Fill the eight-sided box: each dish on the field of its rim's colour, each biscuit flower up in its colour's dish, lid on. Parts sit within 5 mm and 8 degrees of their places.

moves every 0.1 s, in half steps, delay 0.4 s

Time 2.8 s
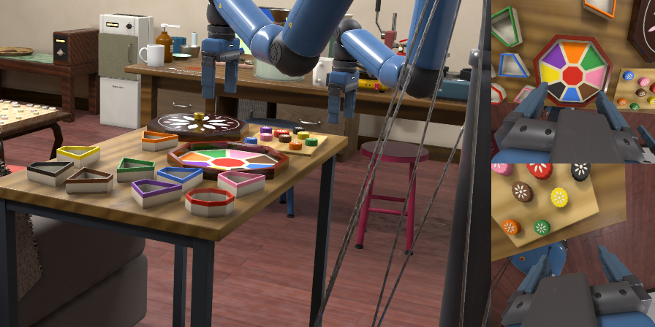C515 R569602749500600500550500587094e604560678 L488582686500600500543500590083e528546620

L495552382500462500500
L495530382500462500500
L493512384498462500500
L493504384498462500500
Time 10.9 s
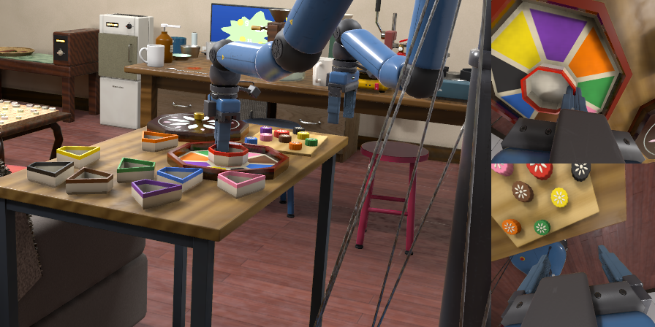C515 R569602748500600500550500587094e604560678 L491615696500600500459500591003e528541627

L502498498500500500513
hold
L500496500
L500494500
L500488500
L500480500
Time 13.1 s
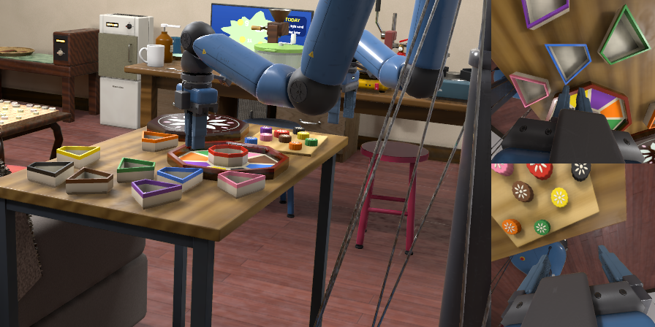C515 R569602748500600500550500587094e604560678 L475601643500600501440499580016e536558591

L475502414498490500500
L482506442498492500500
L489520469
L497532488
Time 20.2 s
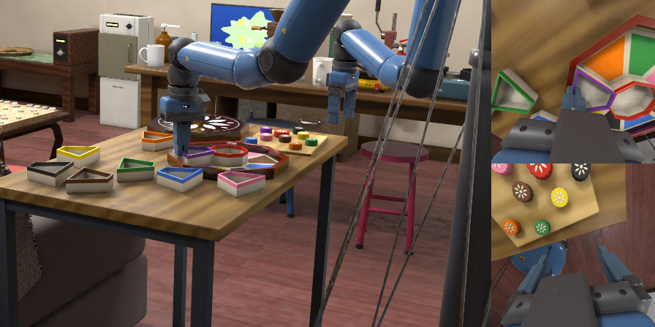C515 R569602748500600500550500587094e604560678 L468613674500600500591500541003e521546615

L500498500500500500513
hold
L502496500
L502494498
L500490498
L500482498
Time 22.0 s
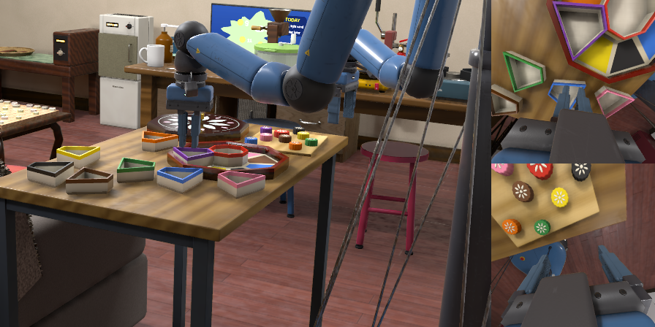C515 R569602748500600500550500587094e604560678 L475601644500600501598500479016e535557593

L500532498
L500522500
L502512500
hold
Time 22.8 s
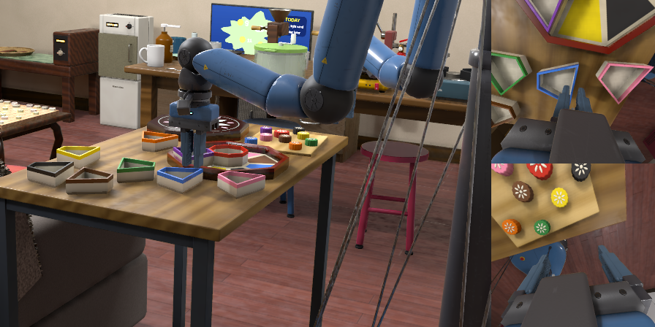C515 R569602748500600500550500587094e604560678 L477608636500600501593500464016e540559588

L500524500
L500528502
L500524500
L500514500
L500506500
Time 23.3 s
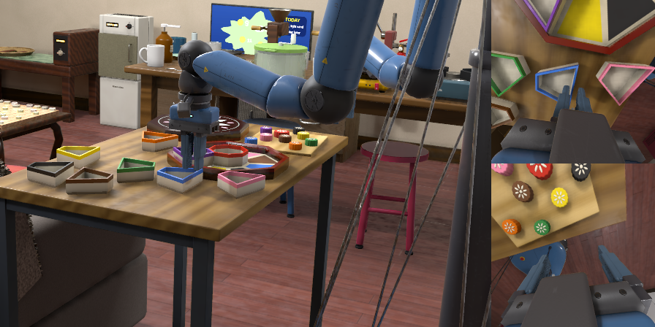C515 R569602748500600500550500587094e604560678 L477610636500600501593500464016e540559588

L500502500
hold
hold
L500498500498500500493
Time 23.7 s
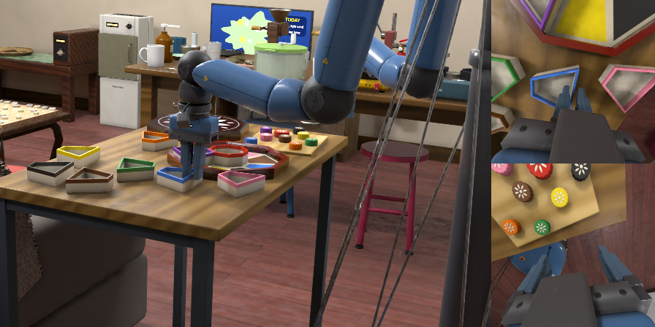C515 R569602748500600500550500587094e604560678 L477615637500600501593500464016e540559588

hold
hold
hold
L500500500
L500500500500500500497
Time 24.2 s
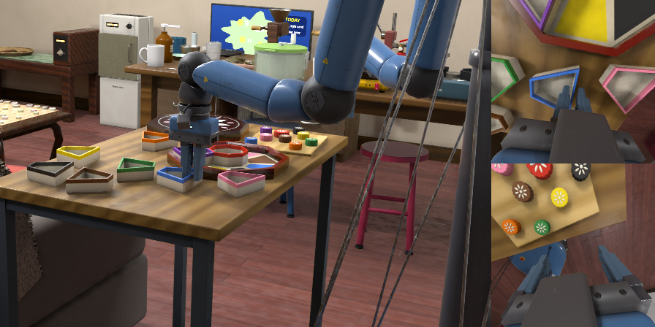C515 R569602748500600500550500587094e604560678 L477615637500600500593500464016e540559588

hold
L500500500500500500497
hold
hold
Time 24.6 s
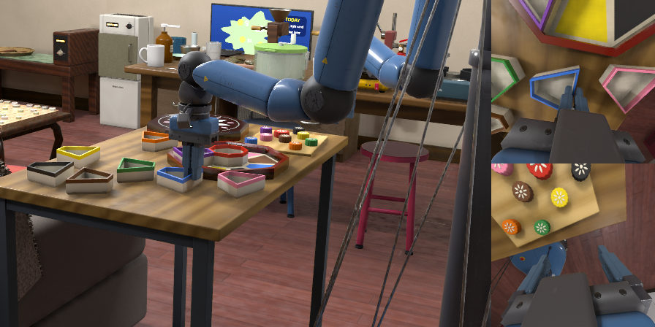C515 R569602748500600500550500587094e604560678 L477615637500600500593500464004e540559588

L500498500
L500490500
L500478500
L502458504
L511440509
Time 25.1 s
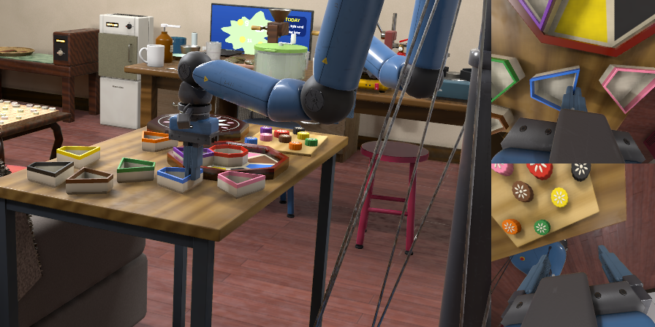C515 R569602748500600500550500587094e604560678 L477615637500600500593500464003e540559588

L531436525
L553444544
L575466562
L591486575
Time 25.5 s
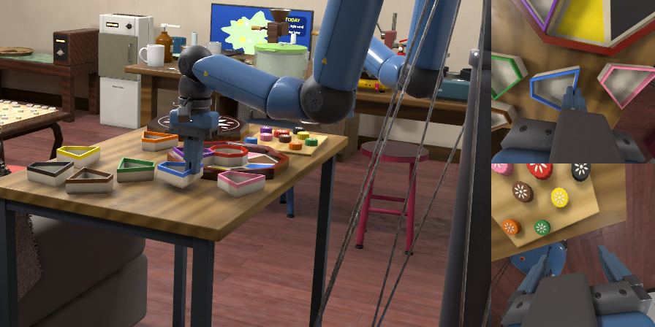C515 R569602748500600500550500587094e604560678 L477609637500600500593500464003e540559588

L597496582
L600498584
L597500582
L595500578502498500500
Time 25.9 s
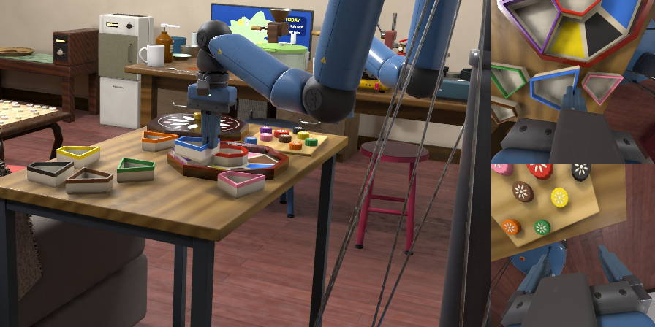C515 R569602748500600500550500587094e604560678 L493599650500600499593500464003e543559591

L580500568
L562500552
L536500532
L515500512
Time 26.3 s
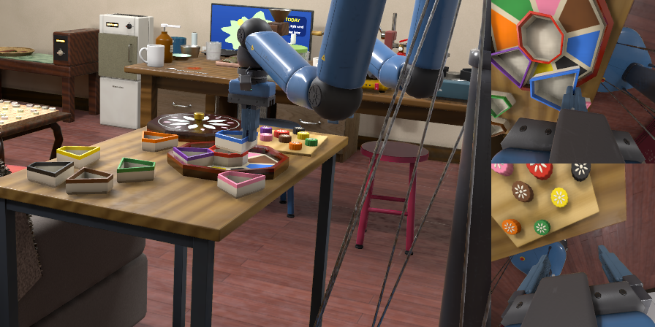C515 R569602748500600500550500587094e604560678 L512599666500600499593500464003e545558597

L504506504
L500514500
L500514500
L500510500
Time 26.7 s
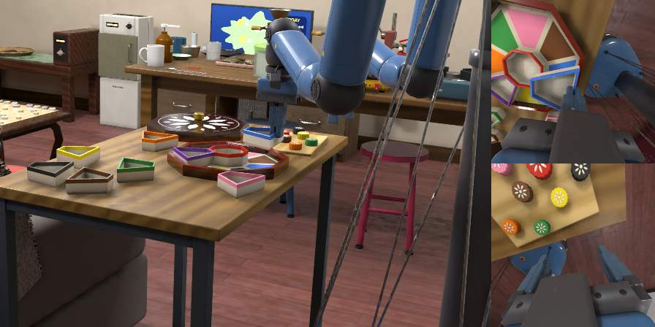C515 R569602749500600500550500587094e604560678 L523599676500600500593500464003e546557601

L500506500
hold
hold
hold
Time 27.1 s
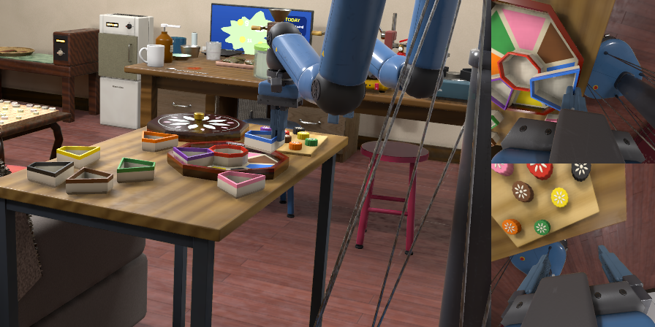C515 R569602748500600500550500587094e604560678 L524601676500600500593500464003e547557601

L500504500
L500512500
L500518500
L500520500
L500522500
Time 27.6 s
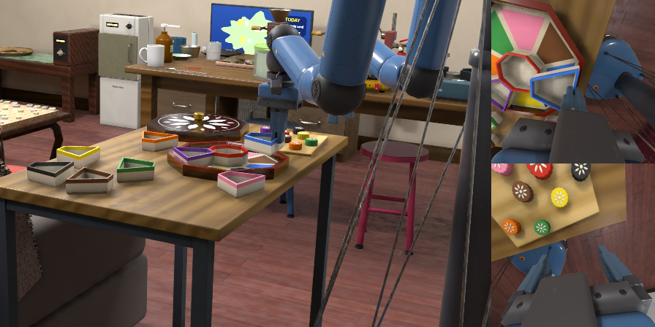C515 R569602748500600500550500587094e604560678 L523603676500600500593500464003e547557600

L500526500
L500524498
L500518498
L500512500
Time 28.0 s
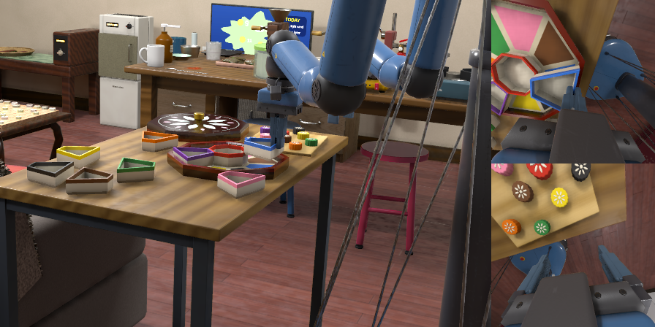C515 R569602748500600500550500587094e604560678 L523606676500600500593500464003e547557600

L500510500
L502506500
L502502500
L500500500
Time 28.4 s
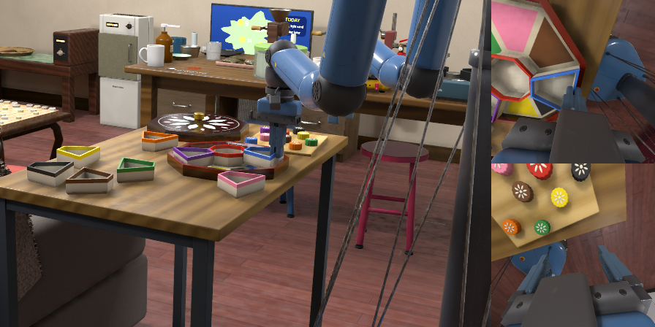C515 R569602748500600500550500587094e604560678 L523612676500600500593500464003e547558599

hold
hold
L500498500500500500513
hold
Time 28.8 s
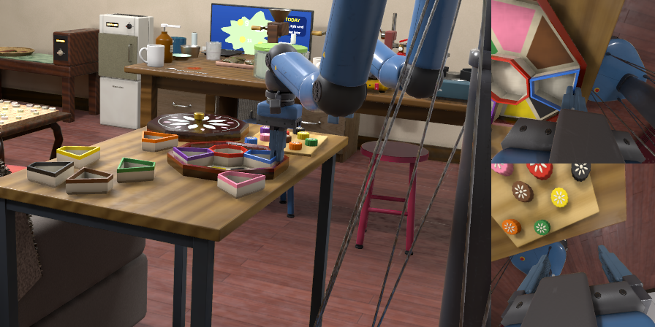C515 R569602748500600500550500587094e604560678 L524613676500600500593500464003e547558599

L500496500
L500494500
L500490500
L500482500
L500462496
L497448490500502500500
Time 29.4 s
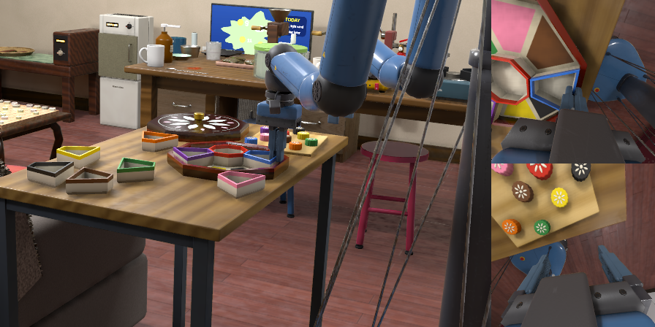C515 R569602748500600500550500587094e604560678 L523613676500600500593500464016e547558599

L491456469500506500500
L482472446500510500500
L473486422500514500500
L468496407500518500500
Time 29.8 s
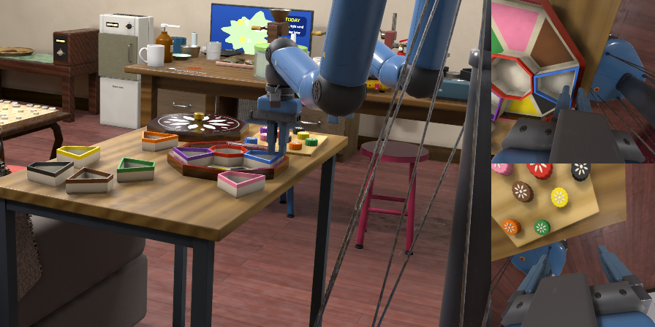C515 R569602748500600500550500587094e604560678 L523606675500600500593500464016e547558599

L467500399498518500500
L467500399498518500500
L467500403500518500500
L470502409500518500500
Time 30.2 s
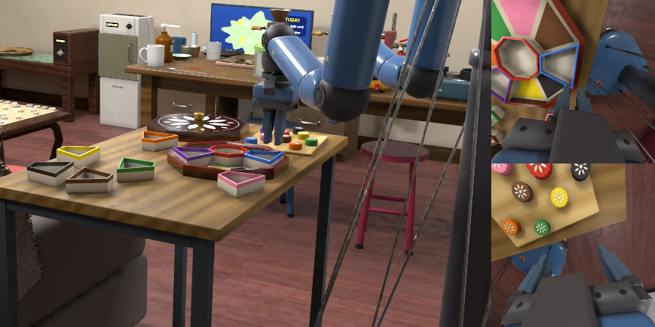C515 R569602748500600500550500587094e604560678 L518601659500600501589500454016e549560587

L476502428498514500500
L483504452498508500500
L489518475498504502500
L495532490
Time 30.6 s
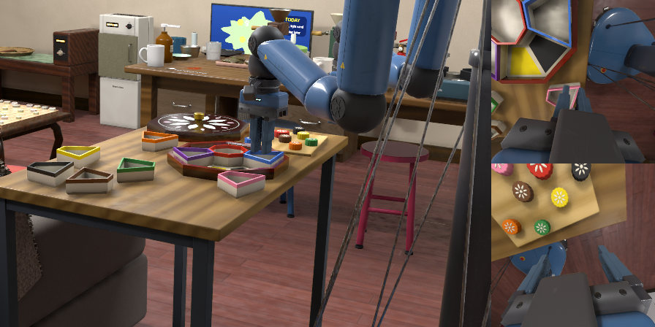C515 R569602748500600500550500587094e604560678 L512601640500600501583500444016e556560574

L500532498
L500522500500500500500
L500510500
hold
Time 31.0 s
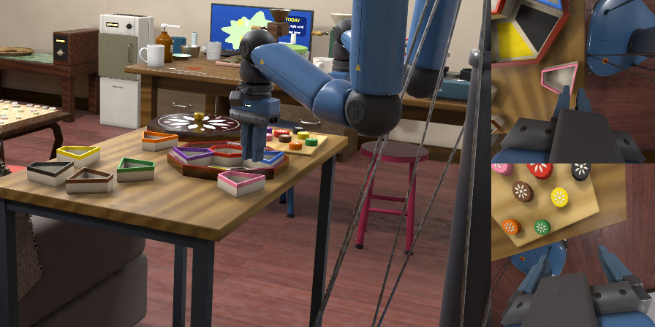C515 R569602748500600500550500587094e604560678 L508604631500600500580500439016e559560571

hold
L500508500
L500518500
L500526500500502500500
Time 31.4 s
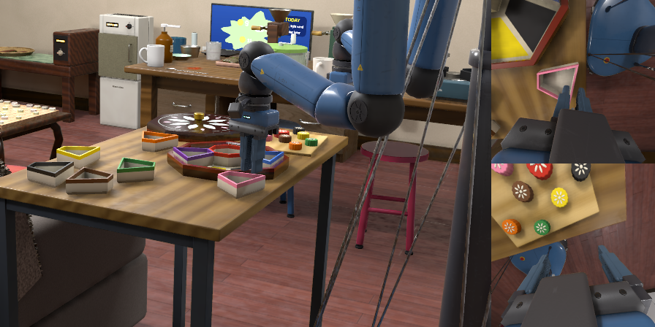C515 R569602748500600500550500587094e604560678 L508608631500600500579500439016e560560570

L500528500
L500522500
L500514500
L500508500
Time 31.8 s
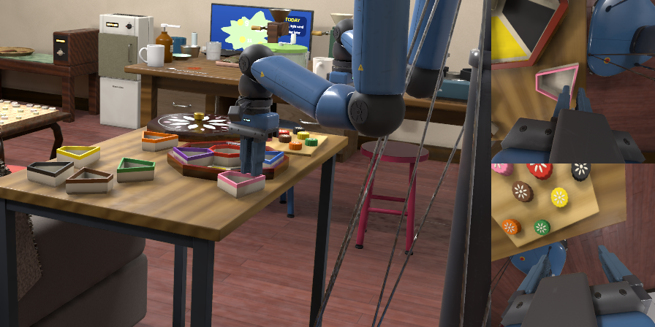C515 R569602748500600500550500587094e604560678 L508610631500600500579500439016e560560570

hold
hold
hold
L500498500500500500493
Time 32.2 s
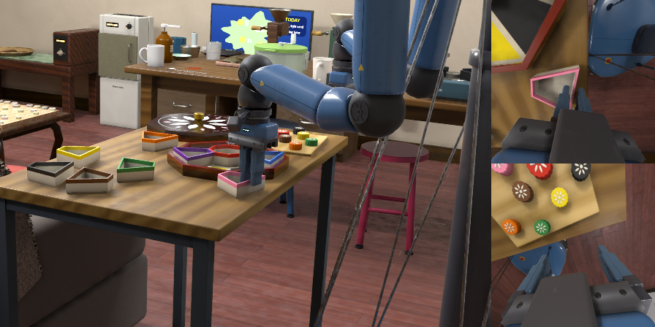C515 R569602748500600500550500587094e604560678 L508615631500600500579500439016e560560570

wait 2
L500500500
L500500500500500500497
hold
L500500500500500500497
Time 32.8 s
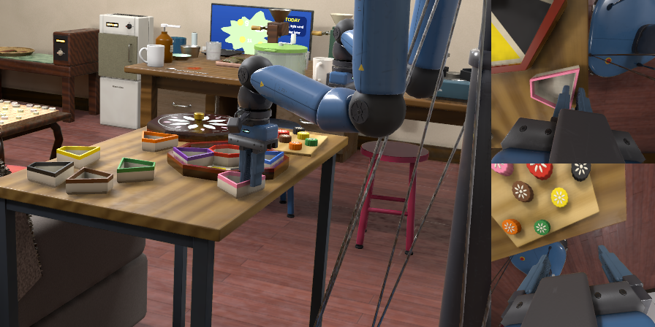C515 R569602748500600500550500587094e604560678 L508615631500600500579500439008e560560570

hold
L500494500
L500486500
L500468500
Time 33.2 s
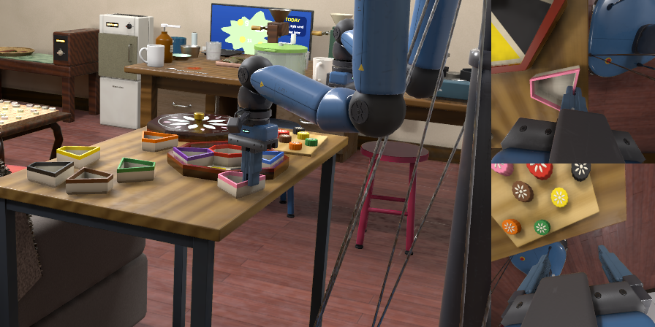C515 R569602748500600500550500587094e604560678 L508615631500600500579500439003e560560570

L500448502500498500500
L500436516500488500500
L498438540500474500500
L498454571500456500500
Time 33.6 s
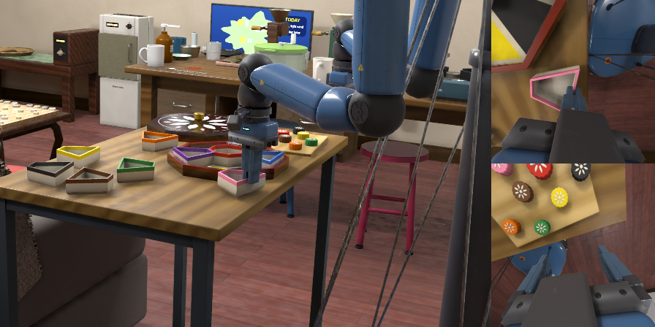C515 R569602748500600500550500587094e604560678 L508612631500600500579500439003e560560570

L497476601500438500500
L497492617500426500500
L497498623502422500500
L498498625502420500500
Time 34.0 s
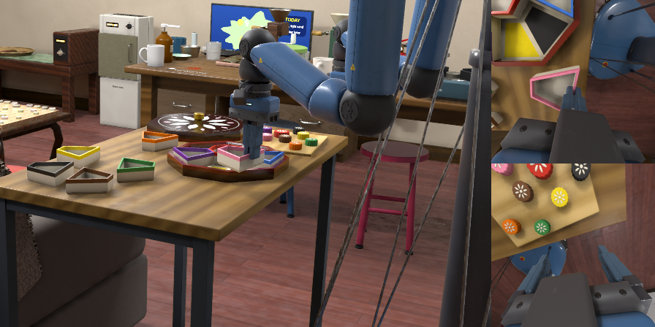C515 R569602748500600500550500587094e604560678 L508599642500600500592500461003e554561577

L498498625502420500500
L498498625502420500500
L498500625502420500500
L496500625502420502500
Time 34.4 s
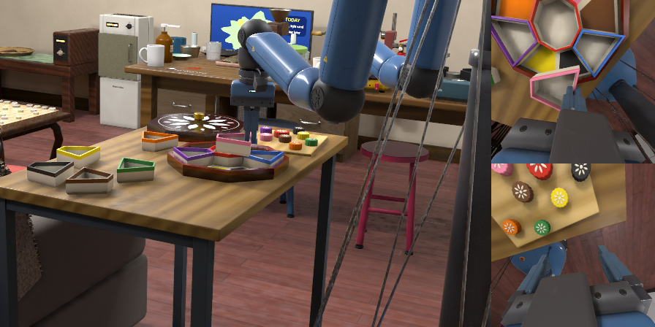C515 R569602748500600500550500587094e604560678 L507599666500600499599500512003e543558597

L495498623502420502500
L496498611502428500500
L498498591502440500500
L499498561500460502500
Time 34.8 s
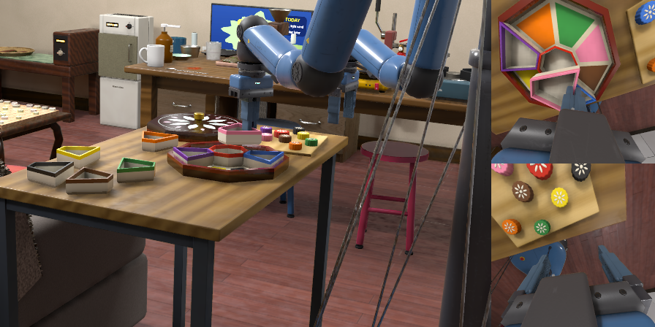C515 R569602748500600500550500587094e604560678 L507599693500600499575500566003e536548620

L497498530500480502500
L497504510502492500500
L498512500
L500514498
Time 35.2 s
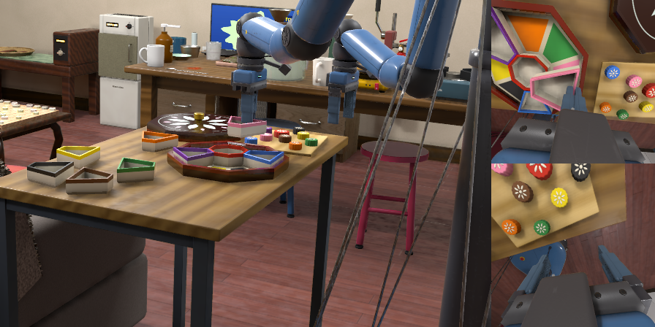C515 R569602749500600500550500587094e604560678 L506599714500600499538501593003e532534638

L500514500
L500508500
hold
hold
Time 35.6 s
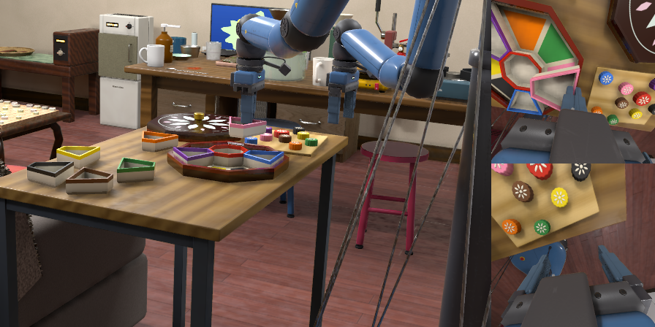C515 R569602748500600500550500587094e604560678 L506601715500600500536500593003e532532640

hold
L500506500
L500514500
L500516500
L500518500
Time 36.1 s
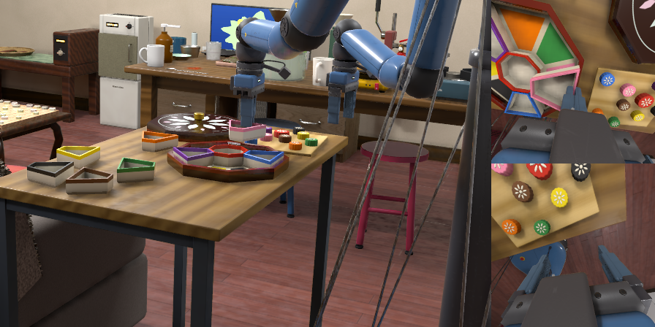C515 R569602748500600500550500587094e604560678 L506602715500600500536500593003e532532640

L500522500
L502526498
L502524500
L500518500
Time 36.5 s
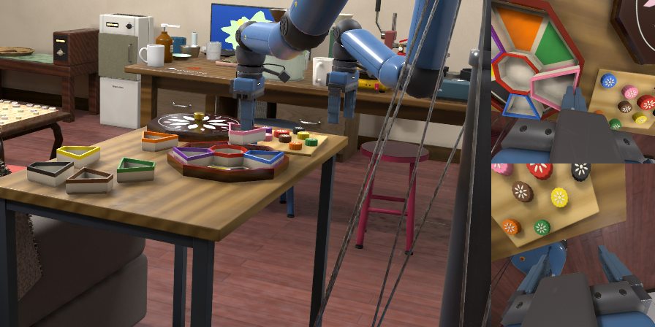C515 R569602748500600500550500587094e604560678 L506605715500600500536500593003e532531641

L500512500
L500510498
L500506500
L500504500
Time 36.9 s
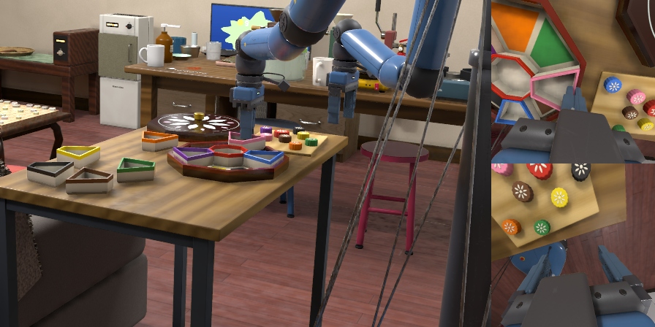C515 R569602748500600500550500587094e604560678 L506611715500600500536500593003e531529642

hold
hold
L500498500500500500513
hold
